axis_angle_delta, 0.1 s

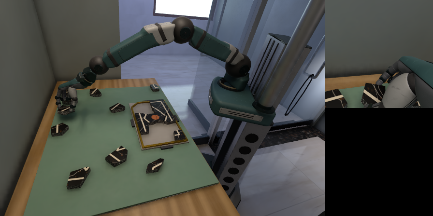R 757 370 70, 4 45 -89, 100 -10 0, 28, tips 15 16 125, 15 74 125, 6 44 63. Base. Camera 261 866 515, 13 -82 -56, -97 -23 11

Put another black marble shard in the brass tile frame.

position: -2.1 -0.9 1.4; rotation: -0.70 0.13 0.70 14.9; gripper: 1.3; thumb: 0.1 1.0 -0.1; index: 0.1 -1.0 -0.2; middle: 0.0 0.0 0.0
base: 0.0 0.0 0.0
